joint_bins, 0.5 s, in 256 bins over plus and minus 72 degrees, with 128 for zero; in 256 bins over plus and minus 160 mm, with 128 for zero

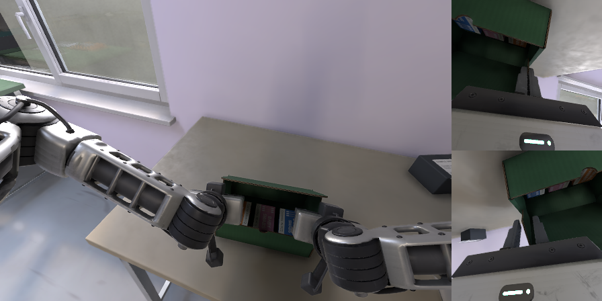R joints 84 33 -115 127 -161 84 112, 439 -100 119, 75 1 -66, 2 100 4, 26. L joints 83 35 -114 128 -161 84 112, 439 109 120, 75 1 -66, -5 100 -4, 2. Torso joints 420. Base. Camera 123 21 525, 76 20 -62, 25 -97 0

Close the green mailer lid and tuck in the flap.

134 134 136 133 155 123 118 60 128 128 128 128 128 128 128 0 128 128 128 128
